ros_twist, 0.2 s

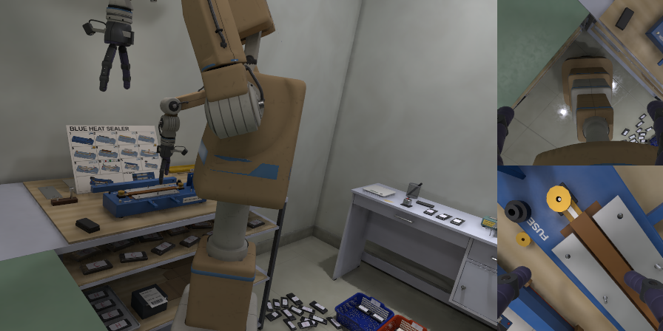R 324 -466 124, 3 -5 -100, -6 100 -6, 92, tips 0 -57 147, 0 52 147. L 340 58 524, 0 0 -100, 0 -100 0, 126, tips 0 75 146, 0 -74 147. Base. Camera -15 945 600, -1 -97 -25, -99 -3 15

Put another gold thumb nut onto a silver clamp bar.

right_twist: {linear: {x: -0.001, y: -0.205, z: -0.017}, angular: {x: 0.15, y: 0.00, z: -1.66}}
right_gripper: {position: 0.076}
right_thumb: {thumb_x: 0.000, thumb_y: 0.024, thumb_z: 0.000}
right_index: {index_x: 0.000, index_y: -0.036, index_z: 0.000}
left_twist: {linear: {x: 0.002, y: 0.002, z: -0.001}, angular: {x: 0.00, y: 0.00, z: 0.00}}
left_gripper: {position: 0.126}
left_thumb: {thumb_x: 0.000, thumb_y: 0.000, thumb_z: 0.000}
left_index: {index_x: 0.000, index_y: 0.000, index_z: 0.000}
cmd_vel: {linear: {x: 0.000, y: 0.000}, angular: {z: 0.00}}
